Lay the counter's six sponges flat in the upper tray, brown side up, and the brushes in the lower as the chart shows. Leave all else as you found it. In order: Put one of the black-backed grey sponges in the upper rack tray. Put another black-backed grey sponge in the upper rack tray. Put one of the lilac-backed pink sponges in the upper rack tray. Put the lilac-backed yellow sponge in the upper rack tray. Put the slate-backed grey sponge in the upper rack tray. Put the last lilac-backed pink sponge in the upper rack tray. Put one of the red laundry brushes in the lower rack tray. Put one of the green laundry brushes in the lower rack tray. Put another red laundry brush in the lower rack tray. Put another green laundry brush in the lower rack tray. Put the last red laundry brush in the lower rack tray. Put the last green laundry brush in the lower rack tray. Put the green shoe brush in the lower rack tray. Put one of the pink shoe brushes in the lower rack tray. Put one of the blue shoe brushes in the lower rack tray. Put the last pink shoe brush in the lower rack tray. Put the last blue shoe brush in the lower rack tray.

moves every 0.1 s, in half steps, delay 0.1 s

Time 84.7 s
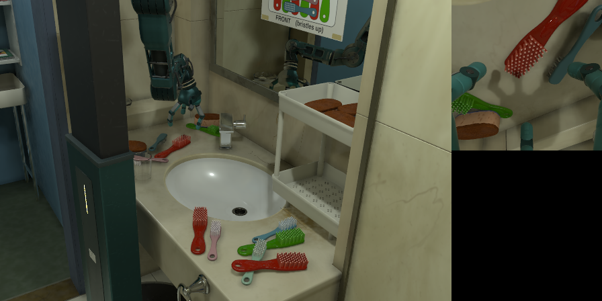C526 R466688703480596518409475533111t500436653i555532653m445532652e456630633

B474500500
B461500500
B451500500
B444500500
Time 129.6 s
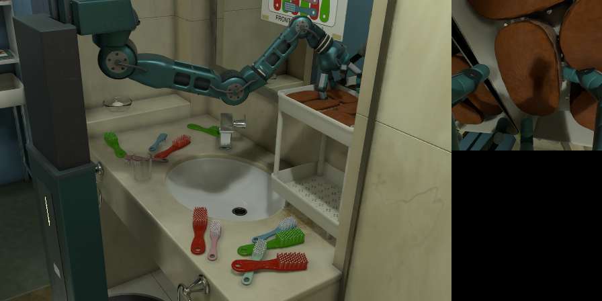C526 R595620606533593517410526536099t500440652i550529652m452528652e512615594

R501498502t500502500m493504499
R501496502
R498496501m494503500
R496494501
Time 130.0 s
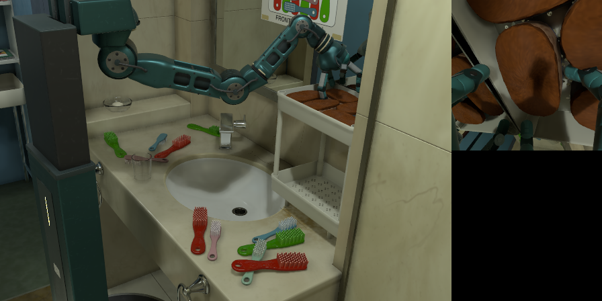C526 R595619606533593517410525536102t500441652i552530653m449529652e512615594

R496492499
R496488499i501500499
R498478499
R499466498m501500500
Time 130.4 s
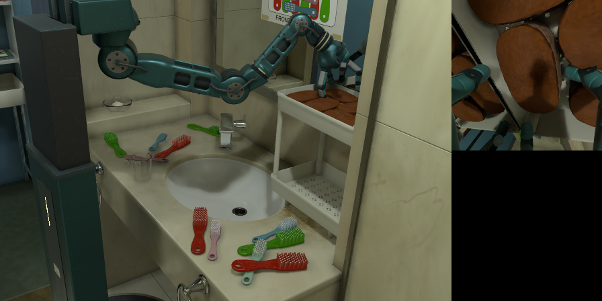C526 R595618606534593517410526536104t500442652i552530652m446531653e513614594

R499454498i499500500m503498500
R500446500m504498500
R500462500i498499501m503498500
R498484501
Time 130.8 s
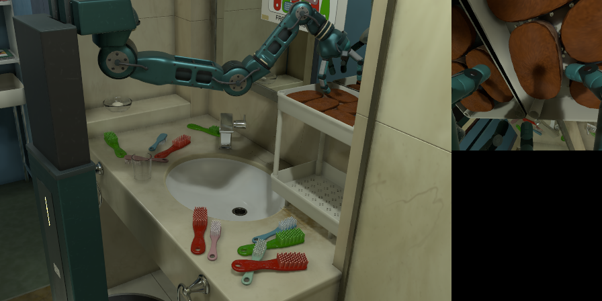C526 R595609606533593517410526536103t500442652i552530652m447531652e514607594

hold
hold
R485502521503504510500i499499500m502499500
R466504542505508517500t500505500i494496500m506496500
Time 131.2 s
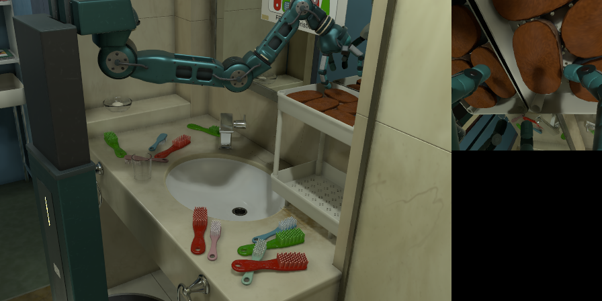C526 R595607606533593517410526536101t500442652i551529653m449530652e515605594

R455506562506508521500t500510500i490494500m510494500
R449508574507508525500t500510500i490494500m510494500
R449510578507508525500t500509500i490494500m510494500
R450512578508506523500t500504500i496497500m504498500
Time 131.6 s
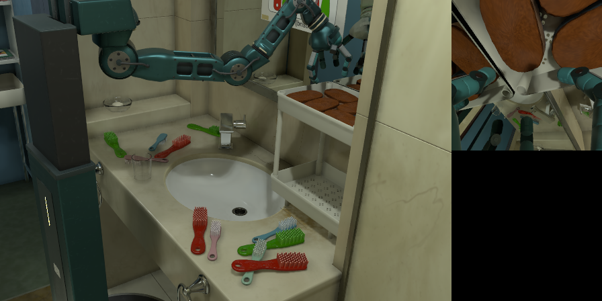C526 R585608618520596520410510542082t500450652i542525653m457525652e513602602

R452518575510504522500t500504500i496498500m504498500
R453522573512502522500t500505500
R456528574513500519500t500503500i496497499m504497499
R456534574515498519500i499499500m502499500
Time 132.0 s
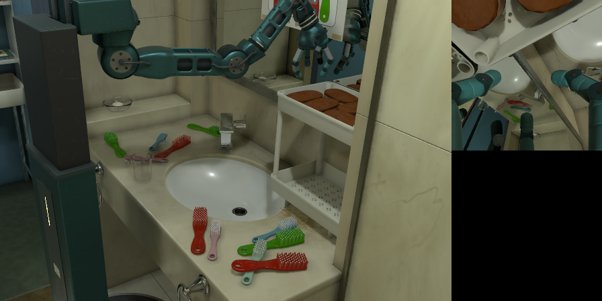C526 R574612635505596527411492545070t500456652i537521653m463522653e511600610

R455538572517498518500t500503499i496498499m504498499
R455538570517498516500t500501500i501500500m500500501
R456538568518500514500
R456538568518500512500
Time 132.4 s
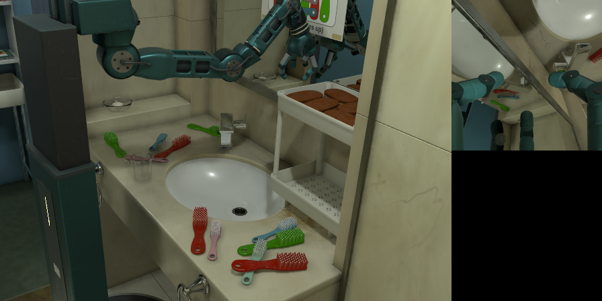C526 R564620651493592538413476543063t500459652i534520652m466520652e508605615

R456536568517500510500
R454534568515500508500
R454530568515500508500
R453528571513502509500
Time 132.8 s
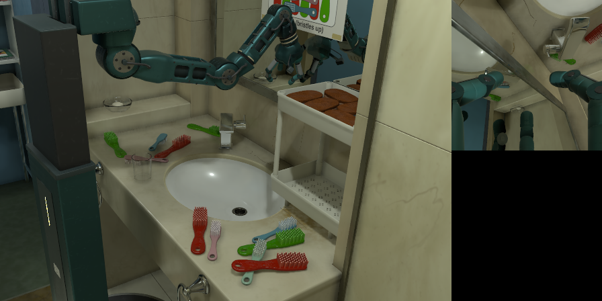C526 R555627666486586549415464539066t500459652i535520652m465520653e503614620

R450526569510504508500
R448526570508504508500
R446526568506506509500
R445530566505508511500
